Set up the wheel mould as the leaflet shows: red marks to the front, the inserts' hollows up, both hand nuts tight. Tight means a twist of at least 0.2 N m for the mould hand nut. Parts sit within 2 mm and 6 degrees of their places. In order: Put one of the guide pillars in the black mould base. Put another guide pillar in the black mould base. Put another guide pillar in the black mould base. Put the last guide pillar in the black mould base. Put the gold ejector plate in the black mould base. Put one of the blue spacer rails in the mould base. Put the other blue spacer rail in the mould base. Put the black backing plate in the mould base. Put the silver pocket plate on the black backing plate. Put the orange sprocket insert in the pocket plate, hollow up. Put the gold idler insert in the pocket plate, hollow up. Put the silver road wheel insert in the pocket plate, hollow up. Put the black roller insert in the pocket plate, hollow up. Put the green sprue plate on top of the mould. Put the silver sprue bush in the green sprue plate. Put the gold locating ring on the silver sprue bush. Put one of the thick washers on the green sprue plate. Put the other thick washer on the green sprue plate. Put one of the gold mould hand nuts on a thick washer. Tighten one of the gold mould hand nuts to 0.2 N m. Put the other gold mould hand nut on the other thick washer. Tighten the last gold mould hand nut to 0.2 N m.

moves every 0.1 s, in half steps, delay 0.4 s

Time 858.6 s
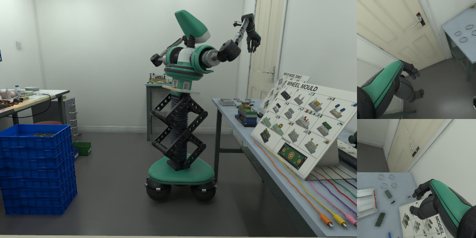C516 R629495675500600500570500571024t515527625i523566626m506567625r490540566l479539559e579498597 L542516823501600500404501474036t515479624i524428625m506427626r490460566l479461560e450517816

hold
hold
hold
hold
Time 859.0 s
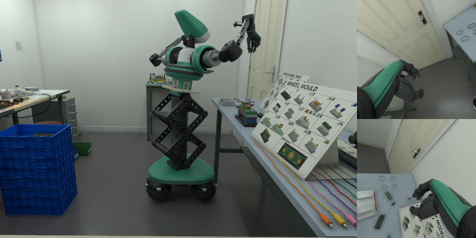C516 R630496674500600501570499571024t515527625i523566626m506567625r490540566l479539559e579498598 L542516822500600501404501473036t515479624i524428625m506427626r490460566l479461560e450517816

R511512505500506500500t500498500i500503500m500502500
R524528515500514500500t500493500i500508500m500507500
R538542526500522500500i500507500
R548552532500528500500
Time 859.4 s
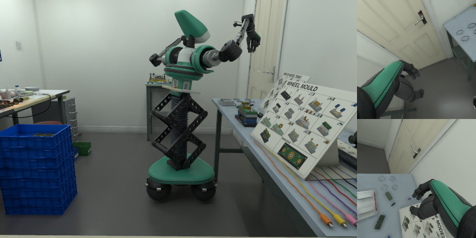C516 R630496675500600501570499571024t515527625i523566626m506567625r490540566l479539559e579498598 L541516823500600501404501473036t515479624i524428625m506427626r490460566l479461560e450517817

R556562534500534500500
R561566535501536498500
R561568538501536498500
R564568537501536498500e603610565
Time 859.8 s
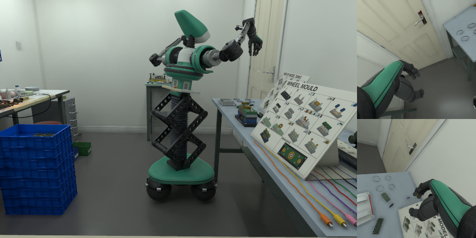C516 R637504679500600500580500560037t515521625i523573626m506573625r490540566l479539559e582497599 L541516823500600501404501473036t515479624i524428625m506427626r490460566l479461560e450517816

R566570533500538500500e587606569
R563568531498538499500e560574563
R562568526499538497500
R563568520499538497500
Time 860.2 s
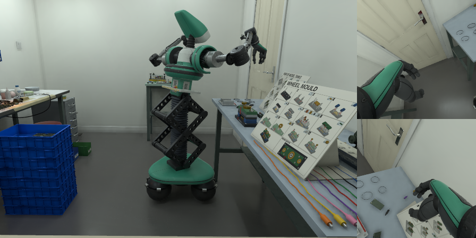C516 R651519686500600501593500537038t515520625i523573626m506574625r490540566l479539559e599511608 L541516823501600501404501473036t515479624i524428625m506427626r490460566l479461560e450517816

R564568514500538500500
R566568510500536500500
R570570505498536499500
R568570499499538497500
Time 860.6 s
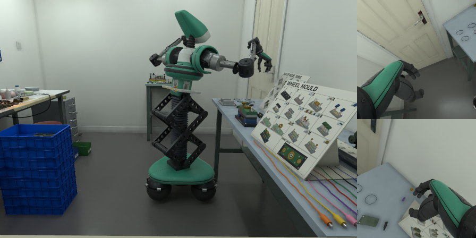C516 R664534692500600500600500509038t515520625i523573626m506574625r490540566l479539559e609524619 L541516823501600501404501473036t515479624i524428625m506427626r490460566l479461560e450517817

R567570494501538498500
R569568491501538498500
R569568486498538499500
R571570483498536499500
